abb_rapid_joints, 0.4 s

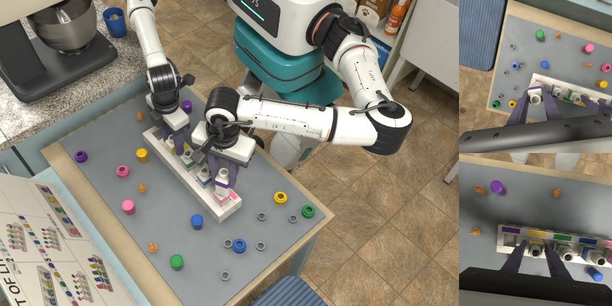R joints 91 -1 -99 73 -86 82 -111, 461 65 75, 0 0 -100, -9 100 0, 50. L joints 109 58 -102 105 101 -92 -104, 444 296 182, -1 0 -100, 51 -86 0, 33. Torso joints 327. Base. Camera 729 717 1019, -33 -47 -82, -82 57 1
T_ROB_R: MoveAbsJ [91.5,-1.3,-99.1,73.1,-85.9,81.9,-111.3], vmax, fine, tool0;
T_ROB_R: g_MoveTo 50.0;
T_ROB_L: MoveAbsJ [109.1,58.5,-101.7,104.6,101.0,-92.3,-104.3], vmax, fine, tool0;
T_ROB_L: g_MoveTo 33.0;
Set_torso [326.8];
Set_base [0.0,0.0,0.0];

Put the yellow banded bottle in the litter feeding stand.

T_ROB_R: MoveAbsJ [94.2,-0.6,-97.1,74.1,-84.0,84.5,-111.2], vmax, fine, tool0;
T_ROB_L: MoveAbsJ [109.1,58.2,-101.6,104.7,101.0,-92.2,-103.9], vmax, fine, tool0;
T_ROB_L: g_MoveTo 26.4;
